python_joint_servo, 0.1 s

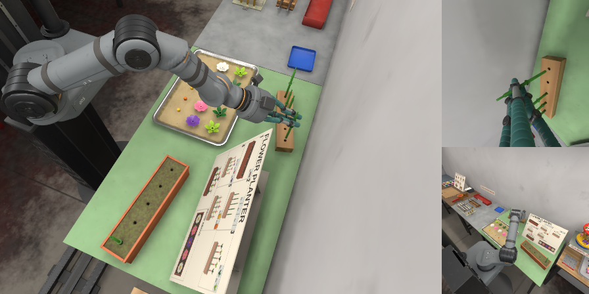R joints 49 -79 60 84 23 -29 57, 773 200 154, 80 34 -50, -20 -63 -75, 13. Torso joints 779. Base. Camera 715 -353 871, -15 45 -88, 93 37 3
arm.servo_j([0.852, -1.381, 1.052, 1.463, 0.398, -0.505, 0.994])
arm.gripper.move(0.013)
torso.move(0.779)
base.move(0.000, 0.000, 0.000)

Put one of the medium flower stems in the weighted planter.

arm.servo_j([0.912, -1.448, 0.959, 1.560, 0.412, -0.510, 0.989])
arm.gripper.move(0.009)
